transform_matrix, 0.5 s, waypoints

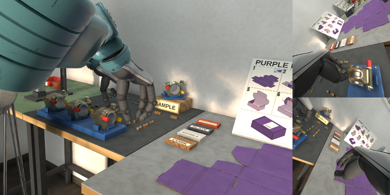R 396 -180 147, 1 0 -100, 98 18 1, 16, tips 15 31 124, 21 62 125, 4 63 125. L 433 93 97, 0 0 -100, -95 31 0, 7, tips 16 -30 125, 16 -61 126, 6 -43 74. Base. Camera 181 -684 335, 42 87 -25, 90 -42 6
right matrix: -0.180 0.984 0.005 0.396 0.984 0.180 0.004 -0.180 0.003 0.006 -1.000 0.147; gripper: 0.016; thumb: 0.015 0.031 0.124; index: 0.021 0.062 0.125; middle: 0.004 0.063 0.125
left matrix: -0.312 -0.950 0.000 0.433 -0.950 0.312 -0.002 0.093 0.002 0.000 -1.000 0.097; gripper: 0.007; thumb: 0.016 -0.030 0.125; index: 0.016 -0.061 0.126; middle: 0.006 -0.043 0.074
base: 0.000 0.000 0.000

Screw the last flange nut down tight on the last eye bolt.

right matrix: -0.180 0.984 0.005 0.396 0.984 0.180 0.003 -0.179 0.002 0.006 -1.000 0.147; gripper: 0.017; index: 0.021 0.063 0.125
left matrix: -0.874 -0.486 -0.003 0.433 -0.486 0.874 0.005 0.093 0.000 0.006 -1.000 0.095; gripper: 0.000; thumb: 0.017 -0.046 0.120; index: 0.019 -0.044 0.120; middle: 0.006 -0.043 0.072
